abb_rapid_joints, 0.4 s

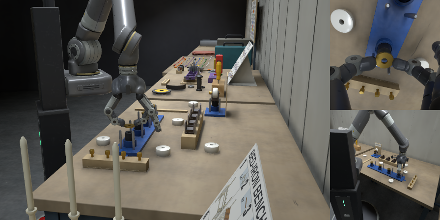R joints 56 28 -32 115 8 50 -96, 115 -478 88, 0 0 -100, 95 -31 0, 28, tips 0 -28 158, 30 95 176, 0 23 160, -30 96 176. Torso joints 766. Base. Camera -206 -1558 443, 37 89 -26, 92 -39 -1
MoveAbsJ [56.2,27.7,-32.2,115.3,8.4,49.6,-96.0], vmax, fine, tool0;
g_MoveTo 27.6;
Set_thumb [0.0,-27.5,158.2];
Set_index [30.3,95.1,176.1];
Set_middle [0.0,23.4,160.1];
Set_ring [-30.3,95.6,175.6];
Set_torso [766.5];
Set_base [0.0,0.0,0.0];

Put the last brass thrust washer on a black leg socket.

MoveAbsJ [56.6,28.4,-31.8,115.2,8.8,49.2,-96.3], vmax, fine, tool0;
g_MoveTo 13.2;
Set_thumb [0.0,-20.8,155.1];
Set_index [30.3,95.0,176.2];
Set_middle [0.0,13.3,155.9];
Set_ring [-30.3,95.2,175.8];
Set_base [0.2,0.0,0.0];
